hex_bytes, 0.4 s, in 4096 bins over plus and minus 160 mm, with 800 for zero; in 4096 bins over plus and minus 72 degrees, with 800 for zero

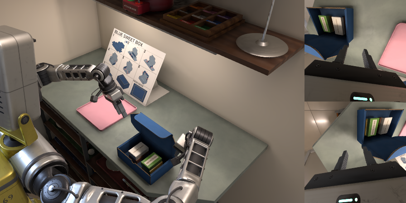R 117 832 687, -17 91 37, -79 -35 51, 46. L -133 832 941, 37 91 -17, -49 35 80, 46. Base. Camera 983, 0 63 78, 100 0 0

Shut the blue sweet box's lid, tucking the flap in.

71E7CB83277684F91D94C7238448308888526DF94B800800800
